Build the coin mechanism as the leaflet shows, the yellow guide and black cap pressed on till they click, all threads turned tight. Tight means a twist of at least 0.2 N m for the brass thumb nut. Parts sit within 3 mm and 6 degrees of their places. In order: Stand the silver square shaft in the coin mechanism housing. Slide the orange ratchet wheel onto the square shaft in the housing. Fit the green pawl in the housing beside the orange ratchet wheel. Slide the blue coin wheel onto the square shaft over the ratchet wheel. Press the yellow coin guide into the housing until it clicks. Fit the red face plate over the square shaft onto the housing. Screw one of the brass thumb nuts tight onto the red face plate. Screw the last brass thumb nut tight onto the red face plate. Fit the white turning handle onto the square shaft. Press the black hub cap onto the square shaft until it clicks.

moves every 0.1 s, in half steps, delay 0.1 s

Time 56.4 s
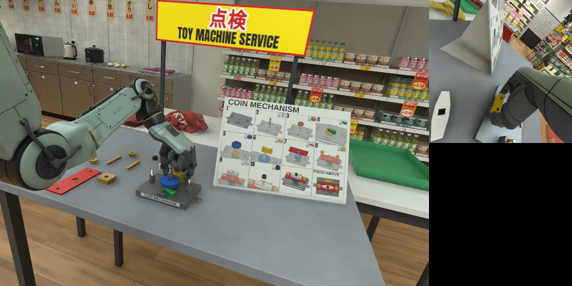C521 R481594424500600500595500470030t519522648i519587650m508554576r486552567e426551348

R500502500
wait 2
Rt502520497i503480496r500499501
Rt503533492i505467491m500500501r501499502
R500504500t504543487i507458485r501500501
Rt504543486
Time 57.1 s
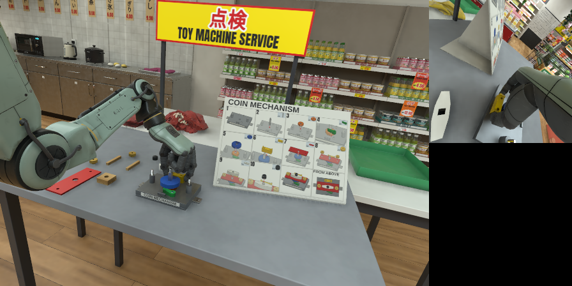C521 R481594424500600500595500470029t519522648i521586650m508554577r487551568e426551347

R500508500t505545485i507457483m500500499
R501512504
R501516504r499500499
R500520500
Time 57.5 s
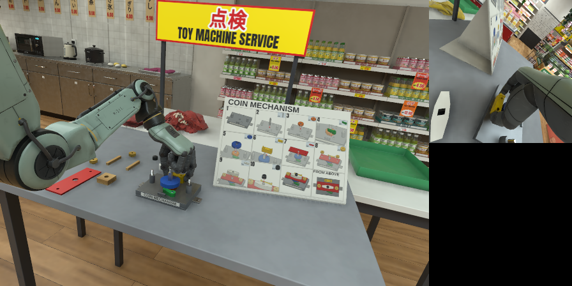C521 R481594424501600500595500469028t518523648i519586650m508554576r487552568e426551347

R500524498
R498526498
R498526498
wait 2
R500512498t503523495i504477494
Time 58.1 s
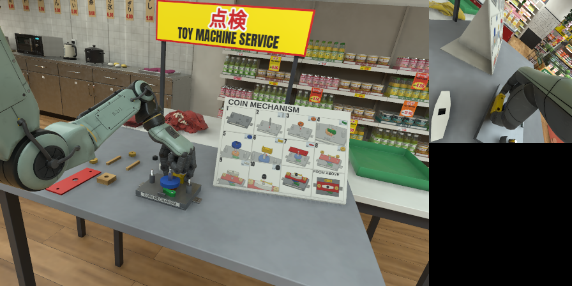C521 R481595424501600501595500470028t518523648i519587650m508554576r486552567e426551347

R500500498t499500500i500499500
R500498498t499500500i500501500
Rt499500500
Rt500501500i500501500
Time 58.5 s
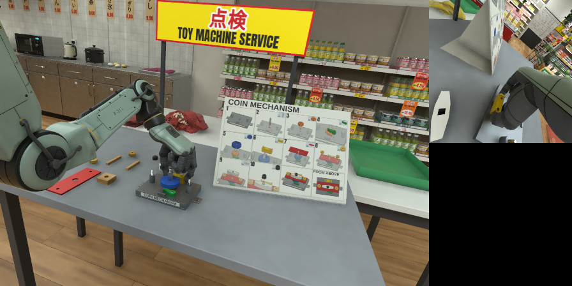C521 R481595424500600500595500470031t518521648i519588650m508554576r486552567e426551347

Rt500500499
Rt500496500i500504500m500500501r500500501
R500498500t501493500i500508500m500499506r500498505
R500490500i500508500m500498509r501497508
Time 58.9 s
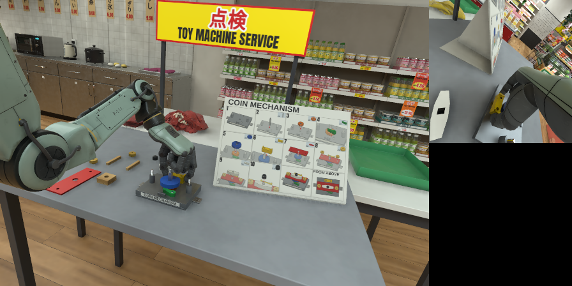C521 R480594423500600500595500470035t518518648i519591650m508554576r486552568e426551347

R500478500t501497500i500504500m500498509r501497508
R500462500t501500500m500500507r500499506
R500448502m500501505r500500504
R500442502r500500503
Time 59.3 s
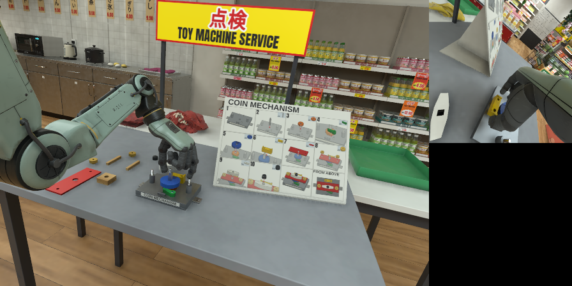C521 R480590423500600500595500470041t519514648i519597650m508552586r487548577e426551348

R500442502
R500452500
R500466500
R500482500
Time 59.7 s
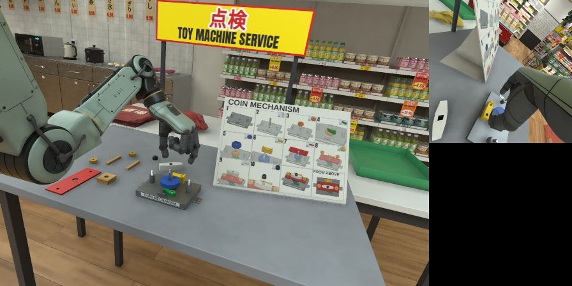C521 R480578424500600500595500470041t520515648i519597650m508553589r487548579e427550351

hold
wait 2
Ri500501500
Rt500494501i500508501
Rt500484502i500518501
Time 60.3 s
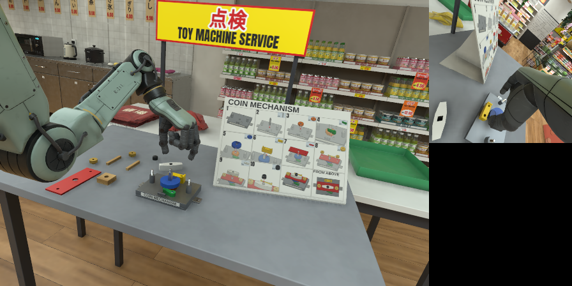C521 R480575423500600500595500470041t520515648i519597650m508553589r487548579e428550352

Rt500477500i500523499
Rt500479498i501519497
hold
hold
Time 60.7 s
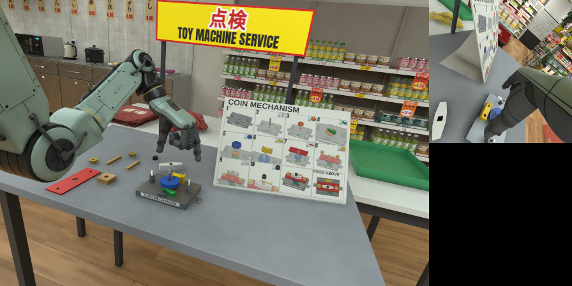C521 R480575424500600500595500470076t520492649i519622649m508553589r487548579e428550352

Ri500502499
hold
Rt500505501i500499500
R492500499500490500500t500509501i499497500
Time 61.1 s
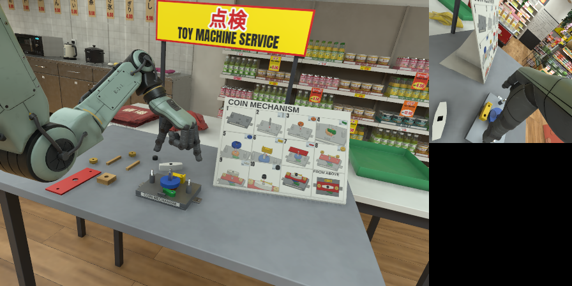C521 R480575424500600500595500470081t519487647i520621650m508553589r487548579e428550352

R480500499500476500500t500511501i499494500
R463502498500460500500t500511500i500494499
R451504496500446500500t500511500i500497498
R444506495500438500500t500511500
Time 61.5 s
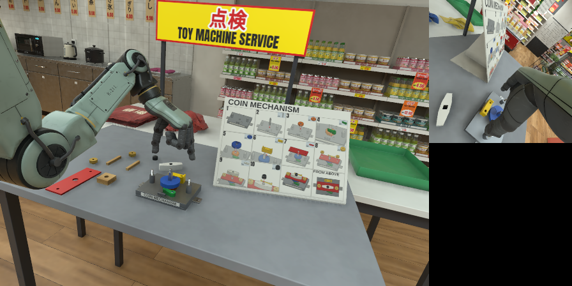C521 R476576423500600500599500487064t520499649i519611652m508553589r487548579e425551347

R444508495502438502500t500509498i500497499
R445510497502438502500t500510492i500493500
R445510497500436500500t501511485i500490496
R445512497500436500500t500503494i500489490
